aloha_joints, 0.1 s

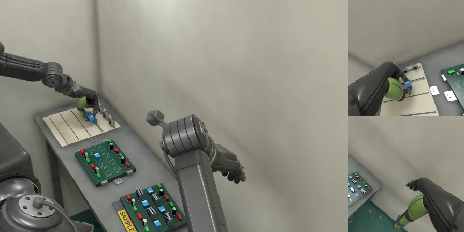R joints 65 66 -38 131 -111 98 -127, 411 -268 309, 0 0 -100, 100 0 0, 96, tips 15 -12 123, 21 106 124, 4 106 125, -13 107 122, -28 104 102. L joints 72 69 -96 89 66 -32 41, 529 392 56, 0 -14 -99, -100 -7 1, 6, tips 15 -32 124, 16 -60 125, 7 -45 63, -10 -42 56, -22 -41 51. Torso joints 451. Base. Camera -88 -646 940, 57 57 -59, 73 -68 6
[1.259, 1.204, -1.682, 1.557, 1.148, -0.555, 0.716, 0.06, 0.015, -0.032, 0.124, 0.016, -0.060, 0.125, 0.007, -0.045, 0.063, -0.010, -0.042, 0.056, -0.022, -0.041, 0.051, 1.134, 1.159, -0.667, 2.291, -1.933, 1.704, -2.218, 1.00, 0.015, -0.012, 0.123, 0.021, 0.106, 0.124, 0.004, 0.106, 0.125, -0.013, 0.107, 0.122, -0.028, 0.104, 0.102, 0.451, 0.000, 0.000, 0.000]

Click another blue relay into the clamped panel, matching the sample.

[1.277, 1.189, -1.700, 1.505, 1.546, -0.514, 0.140, 0.00, 0.017, -0.048, 0.119, 0.018, -0.044, 0.119, 0.007, -0.045, 0.063, -0.010, -0.042, 0.057, -0.021, -0.041, 0.051, 1.131, 1.161, -0.668, 2.293, -1.935, 1.701, -2.217, 1.00, 0.015, -0.012, 0.123, 0.021, 0.106, 0.124, 0.004, 0.106, 0.125, -0.013, 0.107, 0.122, -0.028, 0.104, 0.102, 0.451, 0.000, 0.000, 0.000]
